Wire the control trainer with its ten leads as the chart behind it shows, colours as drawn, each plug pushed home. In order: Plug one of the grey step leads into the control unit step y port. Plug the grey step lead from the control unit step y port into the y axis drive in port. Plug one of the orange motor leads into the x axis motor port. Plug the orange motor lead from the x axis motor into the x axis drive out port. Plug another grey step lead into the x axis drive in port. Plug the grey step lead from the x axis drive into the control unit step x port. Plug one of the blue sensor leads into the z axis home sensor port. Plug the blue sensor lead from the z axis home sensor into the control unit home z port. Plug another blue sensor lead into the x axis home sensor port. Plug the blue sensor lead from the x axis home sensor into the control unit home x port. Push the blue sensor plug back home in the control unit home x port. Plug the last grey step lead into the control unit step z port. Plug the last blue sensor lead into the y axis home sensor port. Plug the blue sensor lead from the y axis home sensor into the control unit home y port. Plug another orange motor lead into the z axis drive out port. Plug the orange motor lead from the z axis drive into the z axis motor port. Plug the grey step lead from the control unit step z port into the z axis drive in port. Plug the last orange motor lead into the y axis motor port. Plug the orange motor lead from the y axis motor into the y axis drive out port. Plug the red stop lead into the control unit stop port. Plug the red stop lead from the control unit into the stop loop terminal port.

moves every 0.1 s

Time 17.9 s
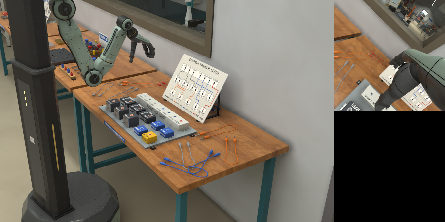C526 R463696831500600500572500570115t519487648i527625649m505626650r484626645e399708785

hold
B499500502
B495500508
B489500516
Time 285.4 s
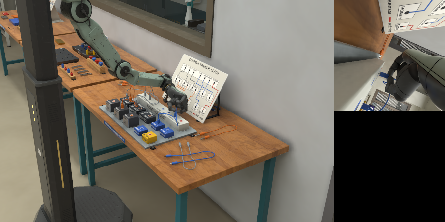C526 R515746752474527407596499472000t519548627i526565631m508553577r487550569e441689764

R496514498500499502500
R495514498i503482489m500501499r500501498
R495514498
hold
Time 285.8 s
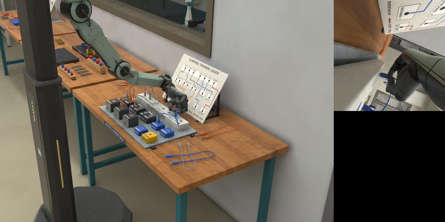C526 R515747752475528408596498473000t518548627i525565631m508554576r487551567e441689764

hold
hold
R493512497
R492512497
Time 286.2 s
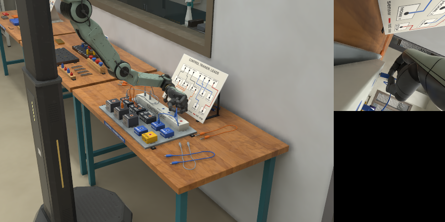C526 R515747752475529408596498473000t518548627i525566631m508554576r487551567e440690764

R491512497
R490512498
R491513498
R493515498
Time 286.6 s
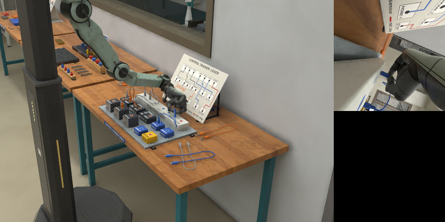C526 R514747752475529408596498473000t519549627i525566631m508554576r487551567e439691763

hold
hold
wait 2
R495513497
Rt505513493i504482490m500500501r500500501
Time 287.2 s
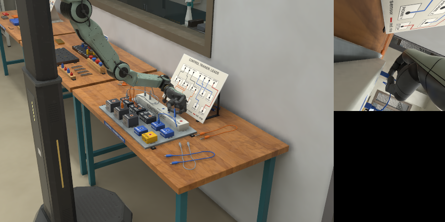C526 R514748752475528408596498473000t519549627i525566631m508554576r487551567e439690763

R495512497t504504497i502492494m500499505r500499504
R496511497t503492501i500506498m500499507r500499508
R496510498t502485503i499512499m500499507r500500509
R498507498t503484505i499512501r500499507
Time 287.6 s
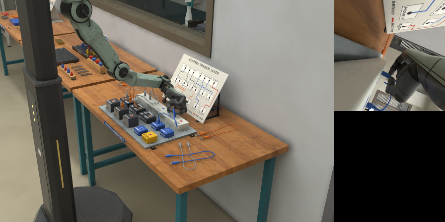C526 R513749752474528408596500473002t520542627i524573629m508553583r487550575e439691763

R501500499t503489502i498510501m500500507r500498505
R502495501t501497499i499502500m500500506
R502494502i500499500
R502495504
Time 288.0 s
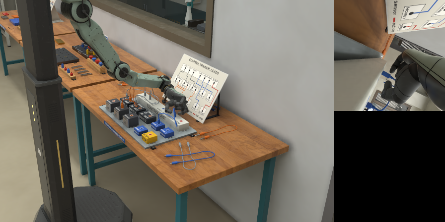C526 R514748752474527407596500473015t522533629i523580630m508553589r487548580e439690763

R503495507t500501500
R504494510
R504492513
R504488515
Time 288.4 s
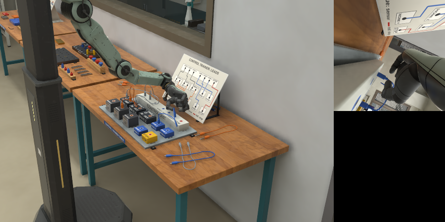C526 R515745756474527407596500473013t522534629i523579630m508553590r487548580e441688766

R505481516
R504474514
R503467510
R502463504
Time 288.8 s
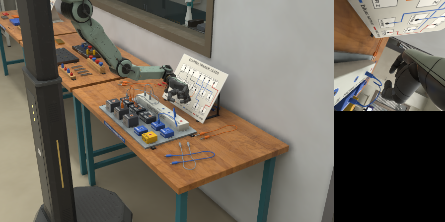C526 R517734763474527407596500474013t522534629i523579630m508553590r487548580e441688768

R500464498501498501500
R500467493502496502500
R499471488502494502500
R498475485502493502500
